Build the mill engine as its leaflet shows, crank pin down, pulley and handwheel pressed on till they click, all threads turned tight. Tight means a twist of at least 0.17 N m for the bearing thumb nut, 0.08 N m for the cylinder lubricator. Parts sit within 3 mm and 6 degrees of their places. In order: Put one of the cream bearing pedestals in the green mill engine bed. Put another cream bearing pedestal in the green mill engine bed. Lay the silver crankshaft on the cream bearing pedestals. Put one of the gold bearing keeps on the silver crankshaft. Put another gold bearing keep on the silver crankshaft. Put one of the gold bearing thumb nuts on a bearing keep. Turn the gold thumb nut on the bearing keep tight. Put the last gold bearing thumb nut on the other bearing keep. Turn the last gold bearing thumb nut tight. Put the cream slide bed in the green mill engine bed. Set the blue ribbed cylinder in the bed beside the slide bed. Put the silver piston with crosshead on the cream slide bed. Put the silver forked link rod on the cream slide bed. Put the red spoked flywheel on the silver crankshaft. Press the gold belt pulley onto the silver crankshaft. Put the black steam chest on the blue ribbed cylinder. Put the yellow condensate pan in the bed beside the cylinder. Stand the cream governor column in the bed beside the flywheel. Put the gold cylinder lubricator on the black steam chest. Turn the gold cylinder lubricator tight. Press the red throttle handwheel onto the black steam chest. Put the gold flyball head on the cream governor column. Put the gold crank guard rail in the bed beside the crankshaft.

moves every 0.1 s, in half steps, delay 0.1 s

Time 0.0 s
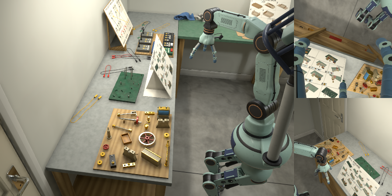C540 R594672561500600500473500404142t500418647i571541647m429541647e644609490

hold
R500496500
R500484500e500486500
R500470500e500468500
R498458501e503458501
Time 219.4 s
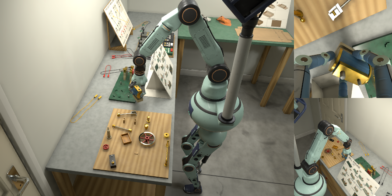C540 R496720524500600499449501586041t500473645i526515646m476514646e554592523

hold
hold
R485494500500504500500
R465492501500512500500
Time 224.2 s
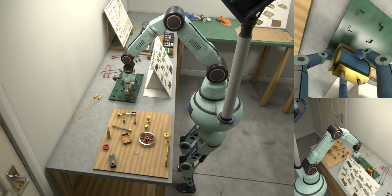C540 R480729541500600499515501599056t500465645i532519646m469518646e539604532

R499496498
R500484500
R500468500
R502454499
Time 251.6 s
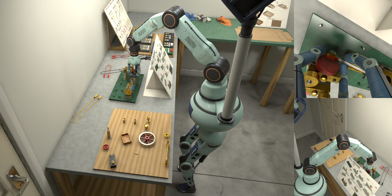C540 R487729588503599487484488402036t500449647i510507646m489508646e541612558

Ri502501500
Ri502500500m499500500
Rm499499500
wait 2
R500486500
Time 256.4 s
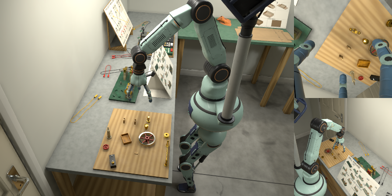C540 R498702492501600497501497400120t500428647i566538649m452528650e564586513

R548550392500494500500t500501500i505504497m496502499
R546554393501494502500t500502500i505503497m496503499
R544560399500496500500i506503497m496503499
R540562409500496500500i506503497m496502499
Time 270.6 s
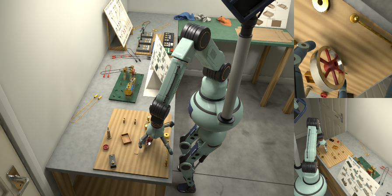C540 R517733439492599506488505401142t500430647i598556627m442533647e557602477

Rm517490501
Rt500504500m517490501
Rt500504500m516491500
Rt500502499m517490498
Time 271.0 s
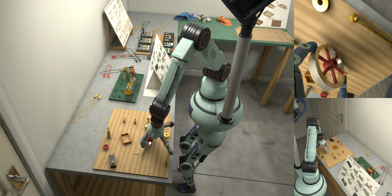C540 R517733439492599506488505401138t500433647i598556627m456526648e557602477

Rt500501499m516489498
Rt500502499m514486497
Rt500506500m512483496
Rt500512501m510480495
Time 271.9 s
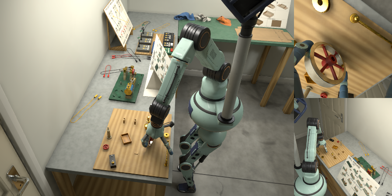C540 R517733439492599506488505401135t500427645i598556627m467522648e557602477

R497488503t500523504
R491480506t500525504
R479478514t500526504
R463480526
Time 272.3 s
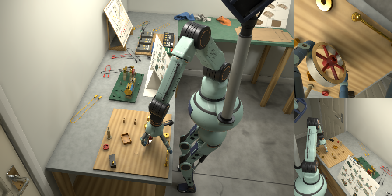C540 R515730441492600506488505401134t500430647i598556627m465524648e557601480

R455480541500498500500
R452478552500496500500
R449476565
R447474574502496501500
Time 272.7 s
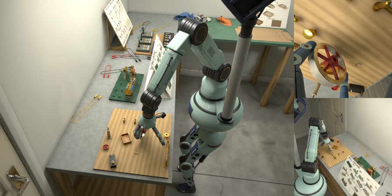C540 R506726450492600505490504401134t500432648i598556627m464525648e555600485

R449476580502496501500
R452476583501496502500
R454476585500496500500
R455474588502496499500
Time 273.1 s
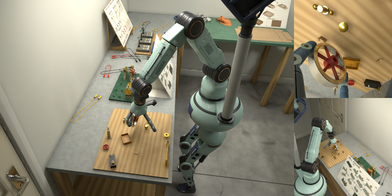C540 R495721467492600504493504400134t500432648i598556627m464525648e552597495

R457476588502494501500
R459478589502494501500
R461478589502494501500
R460478591501494502500
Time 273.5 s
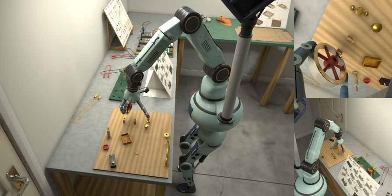C540 R485716487492600504498504400134t500432648i598556627m464525648e551595505

R462480591500496500500
R464480592502494499500
R466480592502494501500
R468482591502494501500
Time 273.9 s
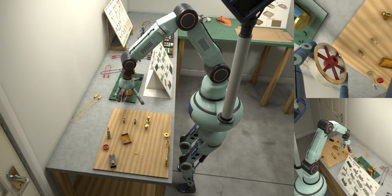C540 R477712507492600503502504400134t500432648i598556627m464525648e549595514

R467482594500494500500
R467484596500494500500
R471484594502496501500
R473486594502496501500
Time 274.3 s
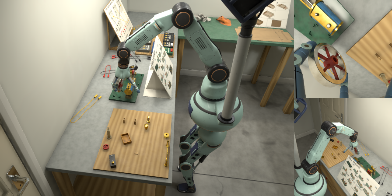C540 R469709527492600502507503400134t500432648i598556627m464525648e547596522

R474488596502494501500
R474488598501494502500
R478490597500494500500
R478492597
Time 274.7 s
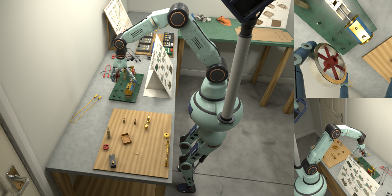C540 R464706548491600502511503401134t500432648i598556627m464525648e544600531

R480496596502496501500
R484498597502496501500
R488502596502496501500
R492506593501496502500
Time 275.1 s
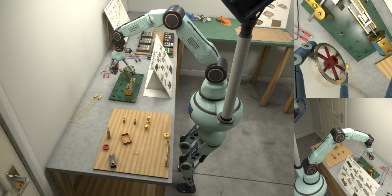C540 R459706570491600502514503401134t500432648i598556627m464525648e540606541

R497512583
R500514572502498501500
R505516559502498501500
R508518545
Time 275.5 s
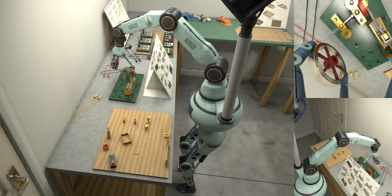C540 R459709587491600501517503401134t500432648i598556627m464525648e537612550

R511516532500498500500
R510512522
R506506513
hold
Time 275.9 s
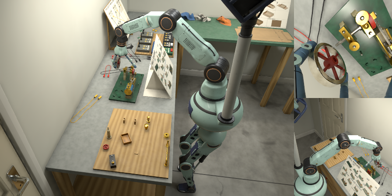C540 R461713594491600501518503402134t500432648i598556627m464525648e537616555

hold
hold
R493510504502498493500
R484522510503496487500
R486534508
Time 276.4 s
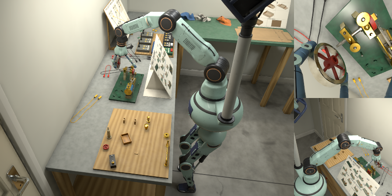C540 R460713594493600502518503402134t500432648i598556627m464525648e536617555

R495540503499498498500
R502542499
R502542499
R500534500
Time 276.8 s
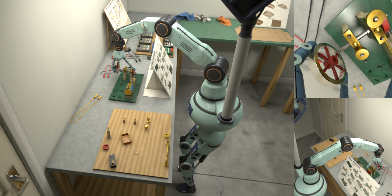C540 R459722596497600501520502402134t500432648i598556627m464525648e531625557

R500526500
R500510500
hold
R504498499
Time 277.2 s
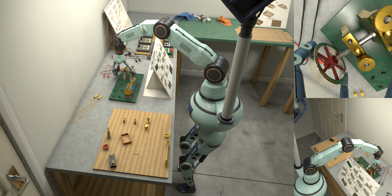C540 R459728596497600501520502402134t500432648i598556627m464525648e530628558

R506498498
R508498498
R508498498
hold
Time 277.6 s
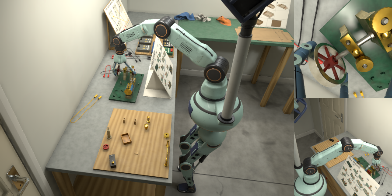C540 R460728595497600501520502402134t500432648i598556627m464525648e531626558

hold
hold
R502498501499500496500
R507496502497500490500
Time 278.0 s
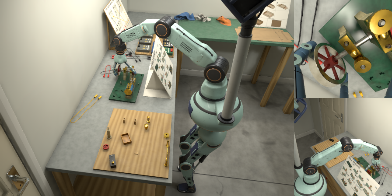C540 R461728595498600501520501402134t500432648i598556627m464525648e531627558

R506498500497500488500
R506500498497500488500
R506502498
R508502500
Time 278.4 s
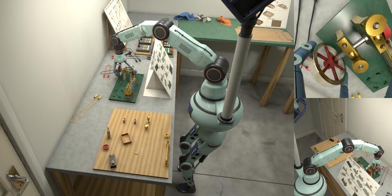C540 R462728595505600499520498402134t500432648i598556627m464525648e529630559

R509502502
R507502502
R504502501
R503502497
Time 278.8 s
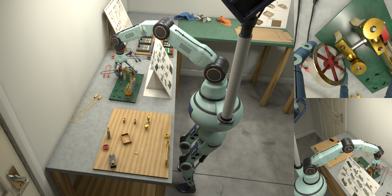C540 R463728595505600499521498402135t500432648i598556627m463525648e529629559

R503502495
hold
R502502499
R504502501
hold
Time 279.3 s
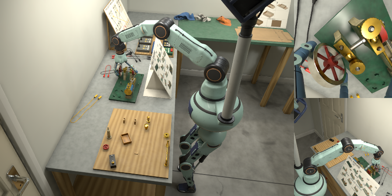C540 R463728595505600499520498402135t500432648i598556627m463525648e530628558

hold
R504502499501500504500
R504502499501500510500
R504500499502500514500
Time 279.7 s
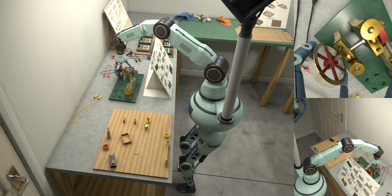C540 R464728595504600500521499402135t500432648i598556627m463525648e530627558

R504498499503500512500
R502498499502500508500
R500498500
hold
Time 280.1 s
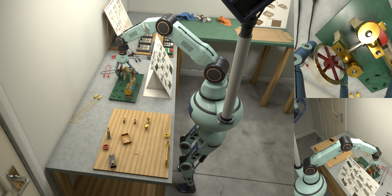C540 R464728595496600501521502402135t500432648i598556627m463525648e533622558

hold
hold
R502498499501502502500
R504498499500502506500
R506498498
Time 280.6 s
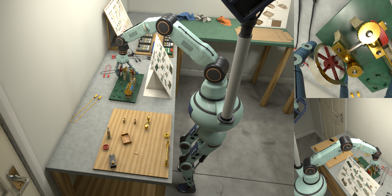C540 R464728595495600501520502402135t500432648i598556627m463525648e533622558

R508498498
R508498498
R510498499
R512498499
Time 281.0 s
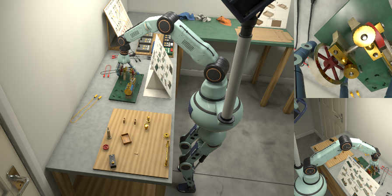C540 R466728594493600501520502402135t500432648i598556627m463525648e535620557

R512498497
R510498497
R510498499
R510498499
